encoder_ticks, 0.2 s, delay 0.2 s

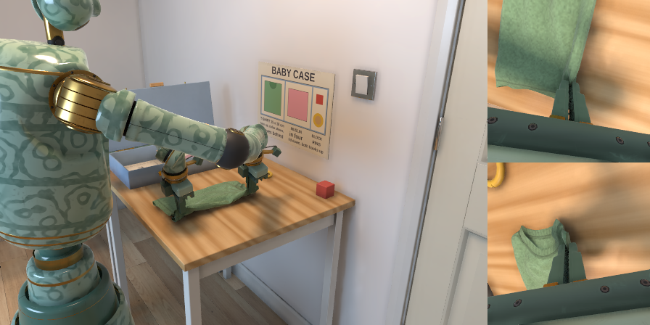R joints 74 24 -83 72 -126 71 27, 593 -95 41, 18 29 -94, 2 -96 -29, 4. L joints 69 -12 -98 88 99 -128 146, 336 -92 41, 18 21 -96, 0 -98 -22, 4. Torso joints 299. Base. Camera -121 -1056 592, 54 76 -36, 81 -58 0
2893,2326,1103,2864,617,2859,2352,4,2833,1916,938,3047,3175,591,3706,4,299,0,0,2048

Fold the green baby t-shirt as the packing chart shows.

2887,2329,1098,2853,616,2854,2343,3,2816,1899,935,3013,3147,607,3683,3,299,0,0,2048
